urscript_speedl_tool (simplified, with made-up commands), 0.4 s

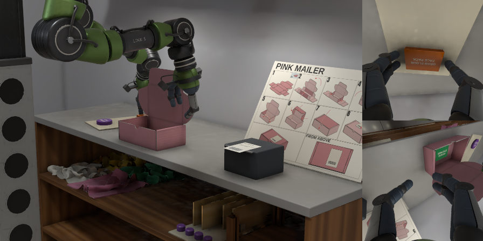R 2 325 1662, -11 82 56, -55 -52 65, 39, tips 0 -29 146, 12 28 147, -12 28 147. L -131 451 2172, 8 100 4, -47 0 88, 92, tips 0 55 145, 12 -54 147, -12 -54 147. Base. Camera 476, 0 21 98, 100 0 0

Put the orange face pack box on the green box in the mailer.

right: speedl(in_tool([0.000, 0.000, 0.000, 0.00, 0.00, 0.00]), a=5)
right: rq_move(176)
right: set_thumb([0.000, 0.000, 0.000])
right: set_index([0.000, 0.000, 0.000])
right: set_middle([0.000, 0.000, 0.000])
left: speedl(in_tool([0.000, 0.000, 0.000, 0.00, 0.00, 0.00]), a=5)
left: rq_move(117)
left: set_thumb([0.000, -0.030, 0.000])
left: set_index([0.000, 0.032, 0.000])
left: set_middle([0.000, 0.032, 0.000])
set_base([0.000, 0.000, 0.000])
